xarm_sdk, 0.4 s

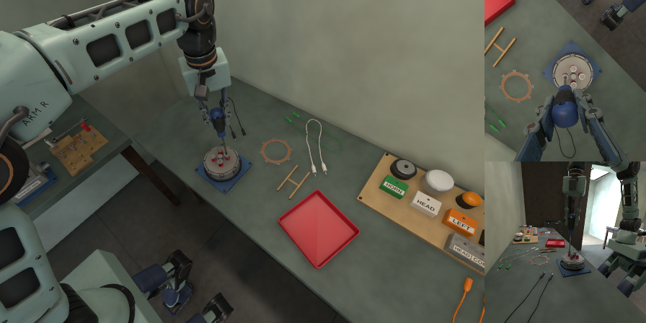R 555 99 253, 1 2 -100, -86 51 0, 31. Base. Camera 316 -253 689, 35 41 -84, 66 -75 -9
arm.set_servo_cartesian([554.8, 98.6, 252.6, -180.0, 1.0, -120.9])
arm.set_gripper_position(189)
base.move(0.0, 0.0, 0.0)

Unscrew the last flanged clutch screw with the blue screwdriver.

arm.set_servo_cartesian([555.0, 98.3, 249.6, -180.7, 1.3, -67.5])
arm.set_gripper_position(7)
